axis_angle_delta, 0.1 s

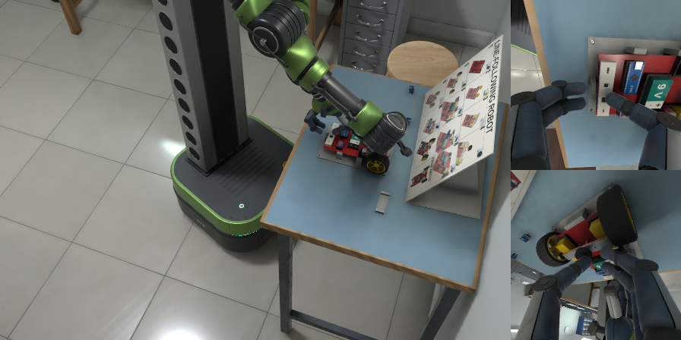R 590 7 882, -40 19 -90, -11 -98 -16, 12, tips 0 -15 145, 12 14 147, -12 15 146. L 456 -28 841, 6 1 -100, 94 34 6, 23, tips 0 21 129, 12 -20 131, -12 -20 131. Base. Camera 1085 -880 2059, -45 40 -80, 71 70 -5

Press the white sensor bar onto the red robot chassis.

right position: -0.2 0.0 -0.4; rotation: -1.00 -0.03 -0.04 0.5; gripper: 1.3; thumb: 0.0 0.0 0.0; index: 0.0 0.0 0.0; middle: 0.0 0.0 -0.1
left position: -0.2 0.1 -0.4; rotation: 0.12 0.99 0.05 0.1; gripper: 2.3; thumb: 0.0 0.0 0.0; index: 0.0 0.0 0.0; middle: 0.0 0.1 0.0
base: 0.0 0.0 0.0
